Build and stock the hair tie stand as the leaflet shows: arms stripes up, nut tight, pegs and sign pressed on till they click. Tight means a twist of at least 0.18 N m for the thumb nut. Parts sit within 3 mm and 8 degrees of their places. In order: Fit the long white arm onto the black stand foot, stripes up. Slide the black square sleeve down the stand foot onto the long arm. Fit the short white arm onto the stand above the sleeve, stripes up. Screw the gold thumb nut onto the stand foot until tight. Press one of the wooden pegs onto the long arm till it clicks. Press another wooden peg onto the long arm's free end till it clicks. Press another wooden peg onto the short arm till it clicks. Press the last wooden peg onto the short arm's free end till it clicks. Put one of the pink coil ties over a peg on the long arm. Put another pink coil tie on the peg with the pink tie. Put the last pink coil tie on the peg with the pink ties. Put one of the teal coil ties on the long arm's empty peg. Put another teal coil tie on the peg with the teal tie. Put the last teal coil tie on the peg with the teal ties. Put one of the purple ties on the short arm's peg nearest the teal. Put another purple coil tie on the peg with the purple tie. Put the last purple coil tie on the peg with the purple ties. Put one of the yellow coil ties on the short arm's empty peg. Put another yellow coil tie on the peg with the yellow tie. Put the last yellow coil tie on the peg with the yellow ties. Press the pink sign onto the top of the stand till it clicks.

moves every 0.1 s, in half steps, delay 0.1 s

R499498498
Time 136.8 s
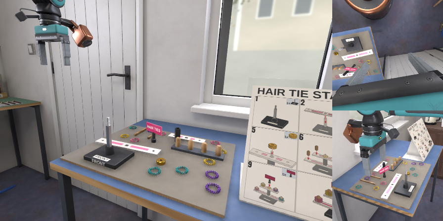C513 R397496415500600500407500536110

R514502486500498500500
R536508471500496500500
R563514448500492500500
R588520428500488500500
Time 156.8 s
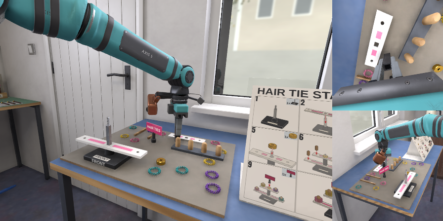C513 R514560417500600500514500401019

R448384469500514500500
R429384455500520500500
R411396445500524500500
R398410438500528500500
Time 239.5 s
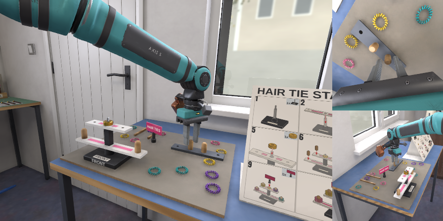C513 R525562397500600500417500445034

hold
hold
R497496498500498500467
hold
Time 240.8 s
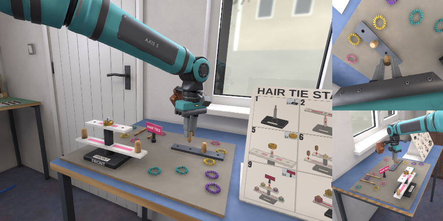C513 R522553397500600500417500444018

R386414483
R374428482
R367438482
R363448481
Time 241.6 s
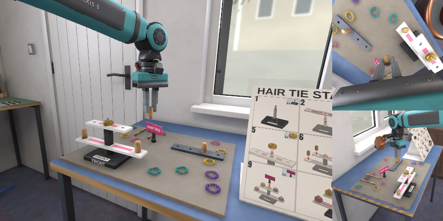C513 R485532392501600500418501443018

R356478480
R360484481
R366488482
R379492483
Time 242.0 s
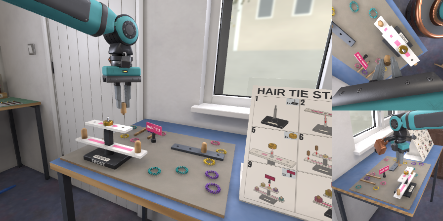C513 R463528390501600500418500443018

R399496487
R422502489
R449512493
R469518495
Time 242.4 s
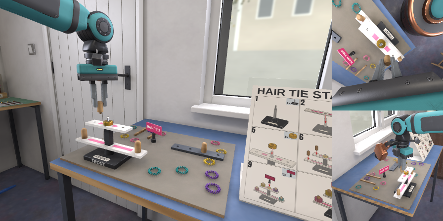C513 R446528387501600500418500443018

R485526497
R494524498
hold
hold
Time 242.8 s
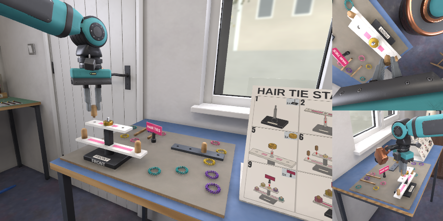C513 R442532387500600500418500443018

hold
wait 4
R500500497
hold
hold
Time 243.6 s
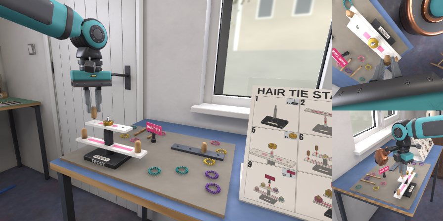C513 R442533387500600500418500443018

hold
R498504499
R498512499
R498516499
R500518500
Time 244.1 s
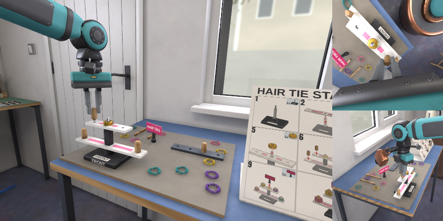C513 R442534387500600500418500443018

R500516500
R498516499
R498518499
R498522499
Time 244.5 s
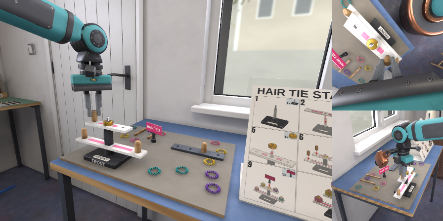C513 R442536387500600500418500443018

hold
hold
R500508497
R500502497
R500498497
R500496497
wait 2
R500496497500498500510
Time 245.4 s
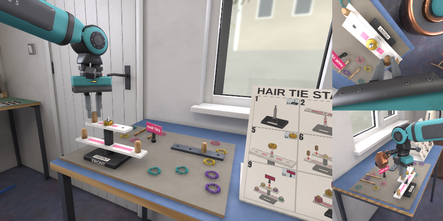C513 R442537387500600500418500443018

R500496497500498500508
hold
R498496499
R498494499
R500478500
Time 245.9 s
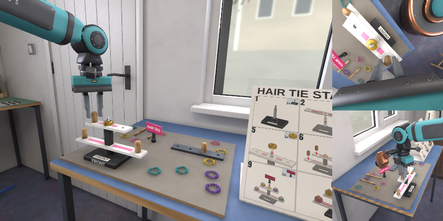C513 R442537387500600500419500442026

R507460500500502500507
R524448500
R549450500
R584466503
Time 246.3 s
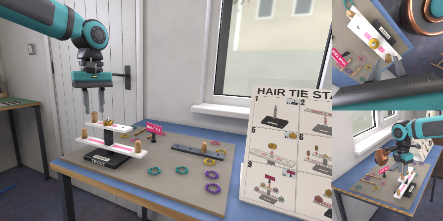C513 R443532387500600500418500442033

R611482505
R633498505
R640510505
R643520505
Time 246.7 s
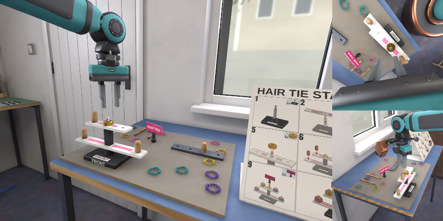C513 R458528388499600500418500443033

R642528506
R640534505499502497500
R639538506
R637540505
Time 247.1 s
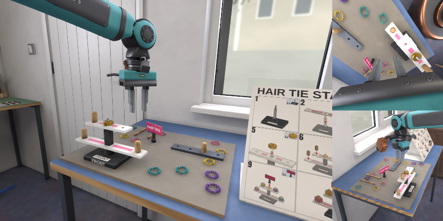C513 R481532389499600500418499443033

R639542506
R636544506
R636546506501500498500
R634546507
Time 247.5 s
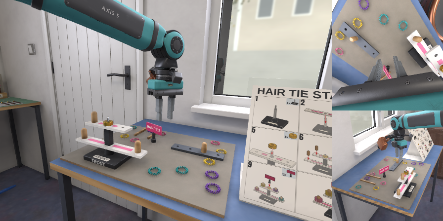C513 R503539390499600500418499443033

R629548506501502498500
R620546504
R604542503
R583534502
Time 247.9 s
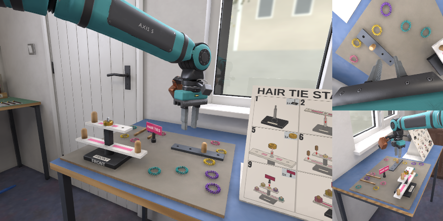C513 R524547391499600500417500444033

R559526501
R535522502
R517522499
hold
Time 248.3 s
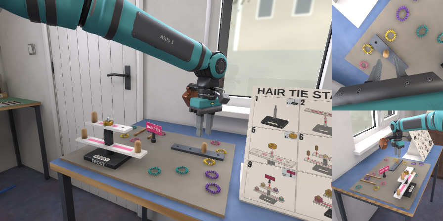C513 R535552392500600500417500444033

R500508500
hold
hold
hold
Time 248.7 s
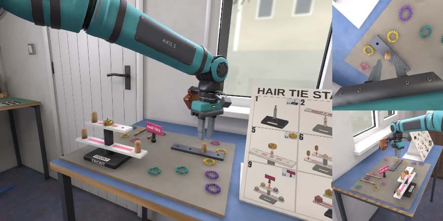C513 R536554392500600500417500444033

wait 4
R497494501
hold
hold
R497496498
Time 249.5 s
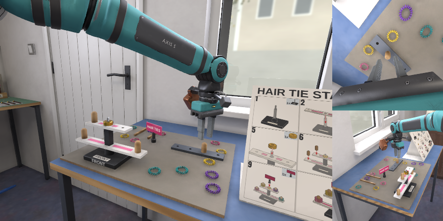C513 R536554392500600500417500444033

hold
hold
R498512499
R497526501
R497538501
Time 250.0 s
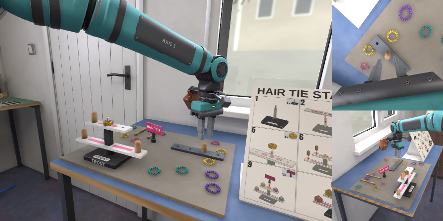C513 R536554392500600500417500444033

R497542501
R498536499
R498526499
R498516499
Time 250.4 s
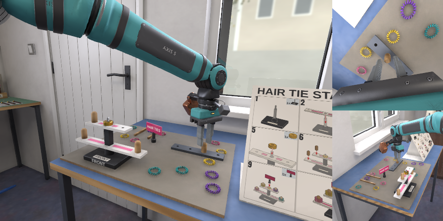C513 R536561392500600500417500444033

hold
hold
hold
R497496501500500500467
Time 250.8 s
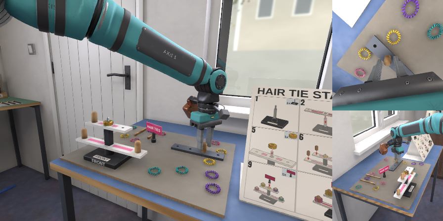C513 R536563392500600500417500444033

hold
hold
R498496499
R498486499
R497468498
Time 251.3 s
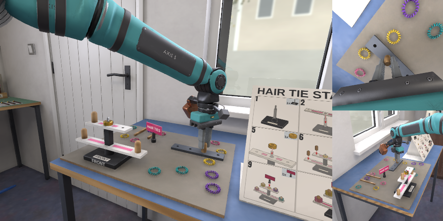C513 R536563392500600500417500444018

R486442496
R465418491
R439406483
R410404476
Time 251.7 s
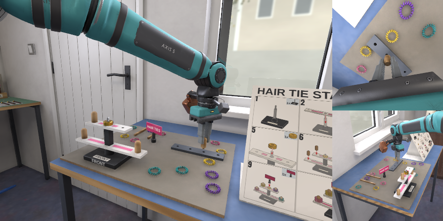C513 R535557392500600500417500444018

R389412471
R373422467500498500500
R366432466
R360440464
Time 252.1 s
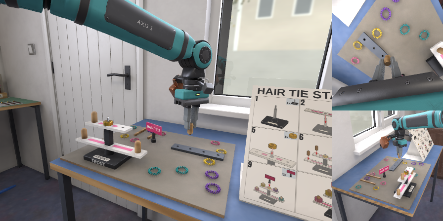C513 R519543388500600500417501444018

R359448462
R356452462499498502500
R356458462
R360462464
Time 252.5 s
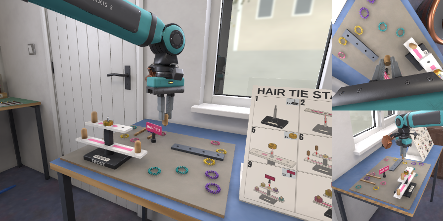C513 R498535382501600500418501443018

R370470465
R386476471
R410486475
R434496483
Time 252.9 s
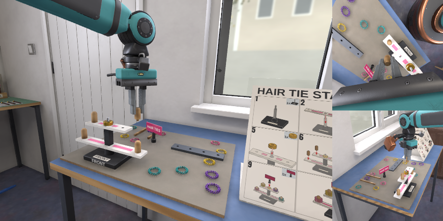C513 R477530377501600500418501443018

R459508488
R477520494
R491522496
hold
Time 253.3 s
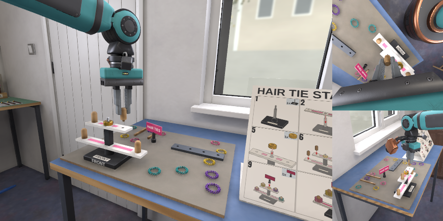C513 R469530375500600500418500443018

R497506498
hold
hold
hold
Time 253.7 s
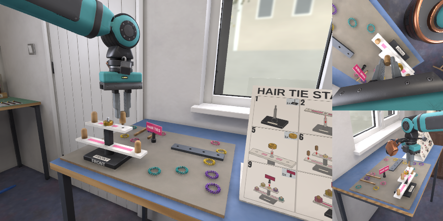C513 R468533375500600500418500443018

R498504499
R497512500
R497518500
R497518500
R498516499
